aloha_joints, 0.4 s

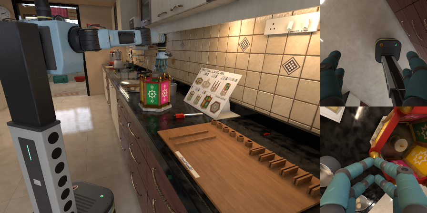R joints 96 41 -97 45 -85 91 24, 605 -403 252, 1 -1 -100, -94 35 -1, 0, tips 19 -6 130, 19 6 131, -19 7 131, -19 -5 131. L joints 127 67 -105 121 112 -99 144, 378 250 360, 0 0 -100, 0 -100 0, 112, tips 19 66 131, 19 -66 131, -19 -66 131, -19 66 131. Torso joints 788. Base. Camera -631 -812 415, 90 30 -32, 32 -95 1
[2.221, 1.170, -1.828, 2.119, 1.963, -1.734, 2.521, 1.00, 0.019, 0.066, 0.131, 0.019, -0.066, 0.131, -0.019, -0.066, 0.131, -0.019, 0.066, 0.131, 1.675, 0.710, -1.691, 0.779, -1.485, 1.582, 0.418, 0.00, 0.019, -0.006, 0.130, 0.019, 0.006, 0.131, -0.019, 0.007, 0.131, -0.019, -0.005, 0.131, 0.788, 0.000, 0.000, 0.000]

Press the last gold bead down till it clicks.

[2.217, 1.157, -1.830, 2.107, 1.962, -1.731, 2.519, 1.00, 0.019, 0.066, 0.131, 0.019, -0.066, 0.131, -0.019, -0.066, 0.131, -0.019, 0.066, 0.131, 1.628, 0.670, -1.691, 0.696, -1.479, 1.552, 0.376, 0.00, 0.019, -0.001, 0.128, 0.019, 0.000, 0.127, -0.019, -0.001, 0.128, -0.019, 0.004, 0.127, 0.788, 0.000, 0.000, 0.000]
